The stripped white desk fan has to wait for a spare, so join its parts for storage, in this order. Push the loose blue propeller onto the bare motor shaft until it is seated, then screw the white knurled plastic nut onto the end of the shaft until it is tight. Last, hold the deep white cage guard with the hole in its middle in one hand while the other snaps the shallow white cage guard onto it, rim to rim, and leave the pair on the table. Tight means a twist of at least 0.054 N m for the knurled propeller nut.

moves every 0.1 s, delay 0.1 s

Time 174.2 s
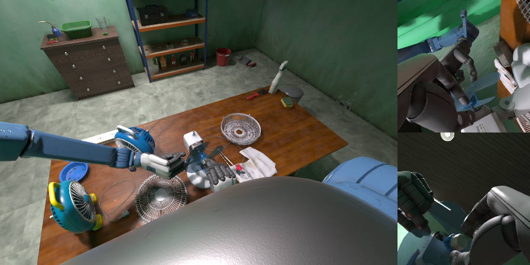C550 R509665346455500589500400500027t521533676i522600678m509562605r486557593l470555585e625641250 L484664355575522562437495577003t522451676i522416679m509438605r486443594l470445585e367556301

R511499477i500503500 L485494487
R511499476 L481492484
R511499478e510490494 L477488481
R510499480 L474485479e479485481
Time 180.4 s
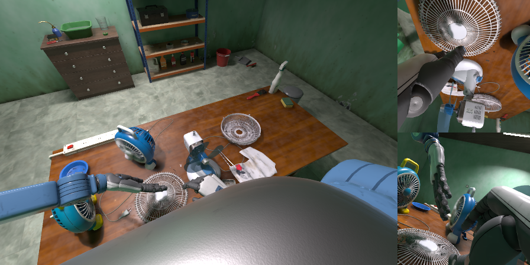C550 R491684319436574519442436550035t521528676i521605678m509562605r486557593l470555585e641626245 L443654346551508585463412530042t579352606i538296638m506282645r475295638l444326621e330566241

R492511499488507485500 L488508498503511515500e503475519
R494510500489509486500 L488508498503512514500e505469524
R495509500490511487500 L489508497502513513500e507462529
R496510501491512487500 L490508496501514513500e511457536
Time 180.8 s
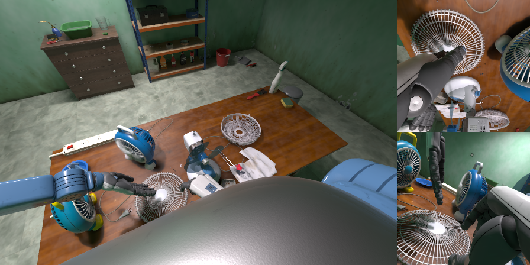C550 R488689318453588509437459566035t521528676i521605678m509562605r486557593l470555585e634633244 L438658345561516577487405529042t579352606i538296638m506282645r475294638l444326621e331557247

R497509502492513488500 L492507496500514512500e516453540
R499508503493513489500 L492506497500514510500e520455541
R500507503494512491500 L493505497500513508500e519464534
R500507502496511492500 L494505498501511507500e514475524
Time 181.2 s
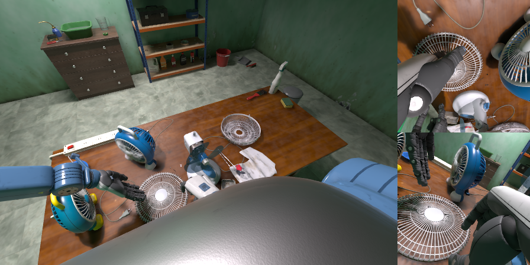C550 R488694319469595505444478580035t521528676i521605678m509562605r486557593l470555585e617642233 L436663342573525564508404528042t579352606i538296638m506282645r475294638l444326621e336541260

R500505502497510494500 L496504498501510506500e508489513
R500504501498509495500e471509487 L497504497501509505500e503499505
R501504502498509495500e478509496 L498504497501510504500e498508497
R501505503498512494500e479509503 L499504497501513505500e491521486
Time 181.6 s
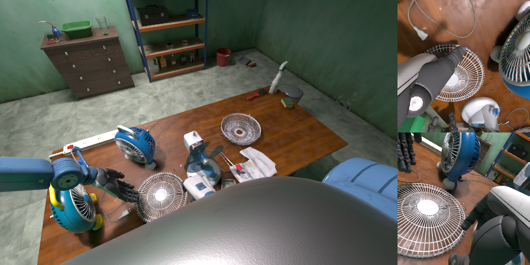C550 R488697320478598503455488589035t521528676i521605678m509562605r486557593l470555585e604646224 L433665341579531553520405525042t579352606i538296638m506282645r475294638l444326621e339534265

R502508505497515492500e477512508 L498507495501516505500e487532478
R502508505497518492500e476514513 L496508494501518505500e488536478
R502507506497519493500e478514517 L497507494502519504500e492533482
R503507506497519493500e479514521 L498507495502519503500e495531488
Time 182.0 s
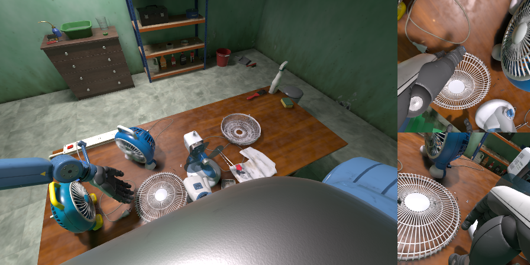C550 R489700322488599502473495596035t521528676i521605678m509562605r486557593l470555585e596650226 L432668338586536535531407519042t579352606i538296638m506282645r475294638l444326621e335544258

R504507507498518492500e480514526 L499507495502519503500e498528492
R503506506498515493500e483513527 L499507495502518503500
R503505504498512495500e487511525 L499507495502518503500
R502503502499507497500e491507517 L500506495501516503500
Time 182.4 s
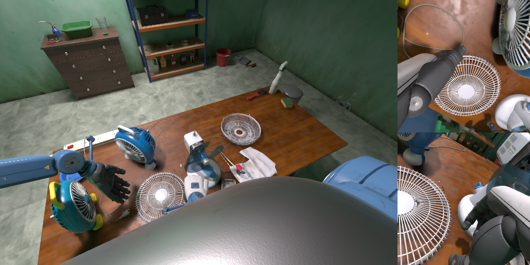C550 R491703325497600501499499600035t521528676i521605678m509562605r486557593l470555585e589655234 L431672335591540512539408507042t579352606i538296638m506282645r475294638l444326621e334554255

R502501501499503498500 L500505496501513503500
L501502498501507502500
hold
L502499499500500500500
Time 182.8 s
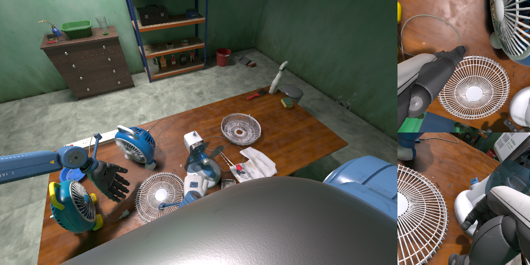C550 R491703325500600500506500600035t521528676i521605678m509562605r486557593l470555585e587657237 L430674332590542495542409498042t579352606i538296638m506282645r475294638l444326621e336556258

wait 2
L501499499
hold
R502500500 L502499499
R503500500
L503499500
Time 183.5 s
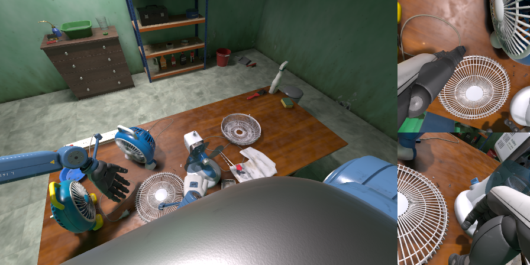C550 R491703325500600500505500600035t521528676i521605678m509562605r486557593l470555585e587657238 L431674332591542495542409498042t579352606i538296638m506282645r475294638l444326621e336556258

R502499500
hold
hold
R499509501e506502515 L501509500
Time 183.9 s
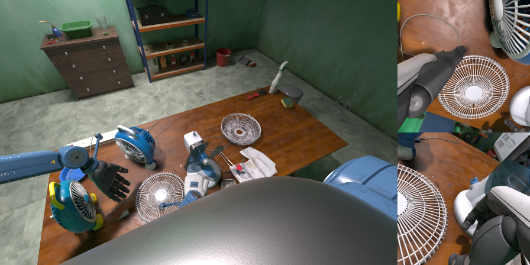C550 R492704325500600500505500600035t521528676i521605678m509562605r486557593l470555585e587657238 L431674332591542495542409498042t579352606i538296638m506282645r475294638l444326621e336556258

R498519501e511502524 L502519501
R499526503e508502520 L503526502500501500500
R499524503e502501509 L502523504
R499515501e499501503 L502515501
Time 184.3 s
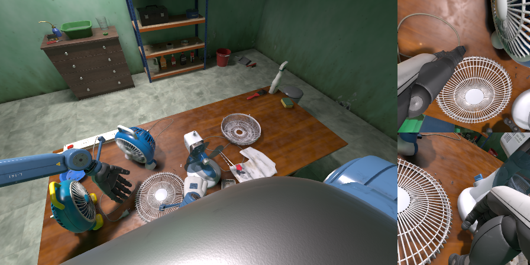C550 R491710326501600500505500600035t521528676i521605678m509562605r486557593l470555585e590657244 L431681333591542495542409498042t579352606i538296638m506282645r475294638l444326621e337560261

Re500500502 L501505499
hold
hold
hold
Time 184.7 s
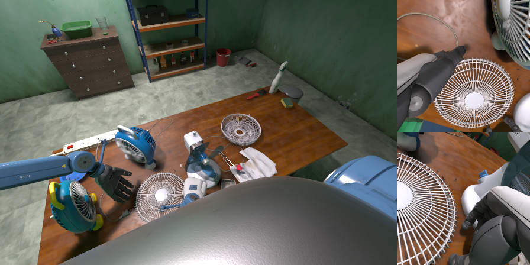C550 R490714326500600500505500600035t521528676i521605678m509562605r486557593l470555585e590657244 L432685333591542494542409498042t579352606i538296638m506282645r475294638l444326621e338563262

hold
L501499501
L501499501
hold
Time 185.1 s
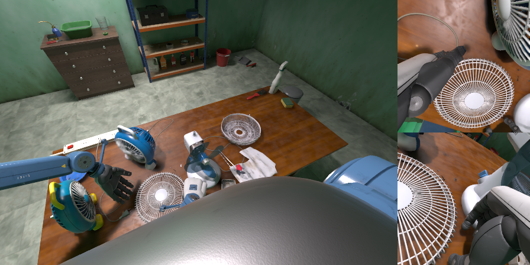C550 R490714326500600500505500600035t521528676i521605678m509562605r486557593l470555585e590657244 L431685333591542495542409498042t579352606i538296638m506282645r475294638l444326621e338563262

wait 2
R501500499 L501500500
R501502499 L501501500
R501503500 L501502500
R501504500 L502503499
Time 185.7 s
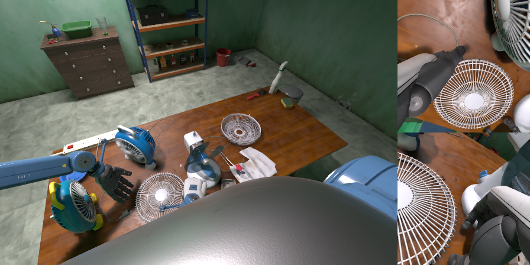C550 R490715326500600500505500600035t521528676i521605678m509562605r486557593l470555585e590657244 L431685334591542495542409498042t579352606i538296638m506282645r475294638l444326621e338563262

R501504500 L502503499
R501504499 L501504499
R501503499 L501504500
R501503499 L501504499
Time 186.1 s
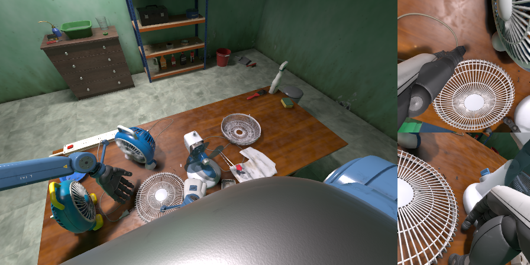C550 R490716326500600500505500600035t521528676i521605678m509562605r486557593l470555585e590657244 L431687334591542495542409498042t579352606i538296638m506282645r475294638l444326621e339564262

R501499500 L501499499
L501498499m500499498
hold
Lm500500499
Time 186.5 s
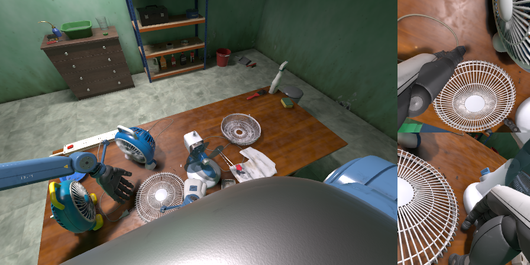C550 R490717326500600500505500600035t521528676i521605678m509562605r486557593l470555585e590657244 L431687334590543495543410498042t579352606i538296638m506282645r475294638l444326621e339564263

hold
L502499499
R500499499 L503499499
R497499499 L506499498
R493499499501500501500 L510498498
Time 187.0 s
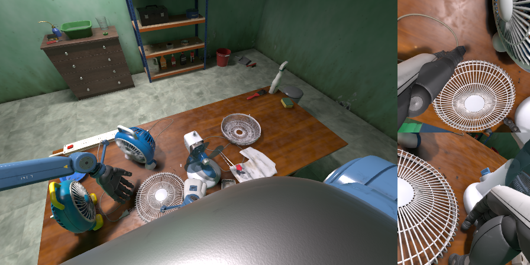C550 R490717326500600500505500600035t521528676i521605678m509562605r486557593l470555585e590657244 L431687334590543495543410498042t579352606i538296638m506282644r475294638l444326621e339564263

R491499500e493503507 L512498498m500501501
R492499500e495503512 L511498498500499499500
R496499500e497503511 L507499499
Re498501506
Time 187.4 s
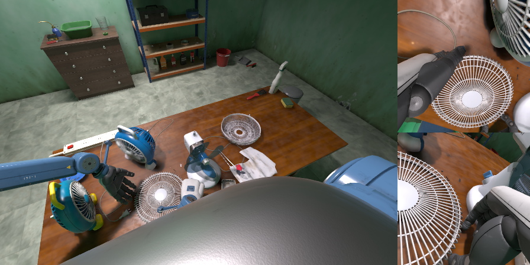C550 R487717326500600501505499600035t520527676i521605678m509562605r486557593l470555585e588658247 L435687333591542495542409498042t579352606i538296638m506282644r475294638l444326621e340564264

Rt502500501 Lm500501502
Lm500502503
R501499500500501500500t503501501 L502499499m500502503
L504499499
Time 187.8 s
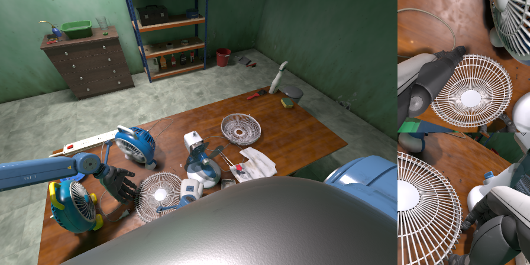C550 R486717326500600501505499600035t520527677i521605678m509562605r486557593l470555585e588658247 L435687333590542495542409498042t579352606i538296638m506281644r475294638l444326621e340564264

Rt503501500 L505499499
L506499499m499503503
L506499499m499503504
Rt504501500 L506499498m499504505
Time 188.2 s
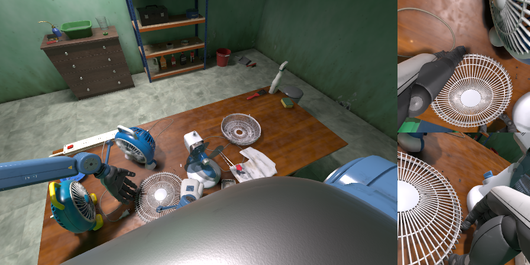C550 R487717326500600501506499600035t520527677i521605678m509562605r486557593l470555585e588658247 L436687333590543495543410498043t579352606i538296638m506280642r475294638l444326621e340564265

L505499498
L506499498m499506506
L506500499500500498500
hold
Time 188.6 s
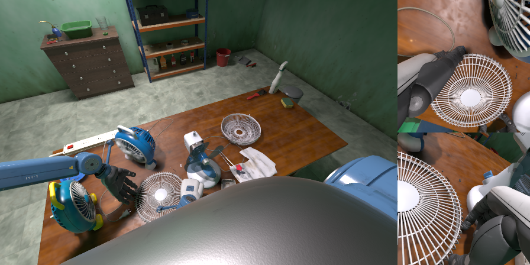C550 R487717326500600501506499600035t520527677i521605678m509562605r486557593l470555585e588658247 L437687333590544495543410498043t579352606i538296638m506280642r475294638l444326621e340563266

Rt505501499 Lm499507508
hold
Lm500507509
R499499499500500501500t506502500 L505499498m500508509
R499499499500499501500t504502500i500499500 L506499498m500508509
Rt502506500i500495500m500500498r500500498l500501498 L508499498m499508509
